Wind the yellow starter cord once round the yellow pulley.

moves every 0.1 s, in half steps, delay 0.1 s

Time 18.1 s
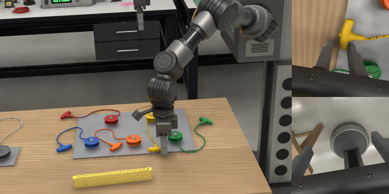C526 R486657747500600500494500600110e535575796 L504712587500600500501500600028e550606622

L506420508
L509402511500500500532
L511396511
L519406522
L537420539e561446505
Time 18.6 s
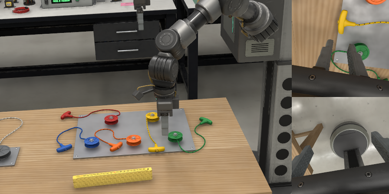C526 R487657747500600500494500600110e535575796 L506693589499600500501500600032e556595626

L540446542e562464492
L526472526
hold
hold
hold
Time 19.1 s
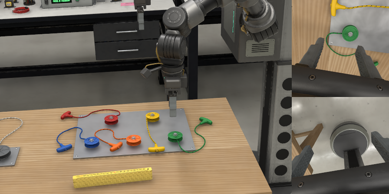C526 R487657747500600500494500600110e535575796 L512682595500600500501500600060e566587626

hold
hold
L504498501
L501498502
hold
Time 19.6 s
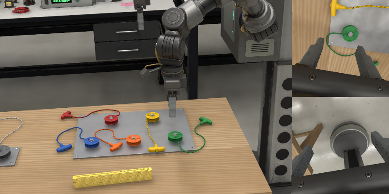C526 R487657747500600500494500600110e535575796 L512682595500600500501500600060e566587626

hold
hold
hold
hold
hold
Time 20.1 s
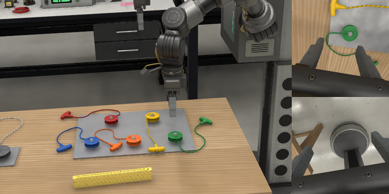C526 R487657747500600500494500600110e535575796 L512681595500600500501500600060e566587626

hold
hold
hold
hold
hold
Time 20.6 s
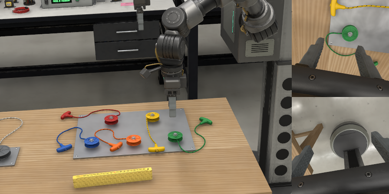C526 R486657747500600500494500600110e535575796 L512681595500600500501500600060e566587626

done
